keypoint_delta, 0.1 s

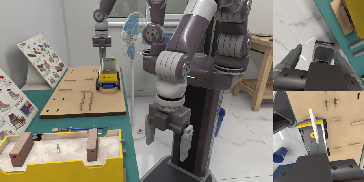R -177 290 1087, -1 100 -1, -99 -1 -11, 5. L 84 359 456, 0 100 0, -78 0 63, 94. Base. Camera 483, 0 40 92, 100 -1 0

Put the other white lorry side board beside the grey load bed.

R536488531499499502508500503 L500500500
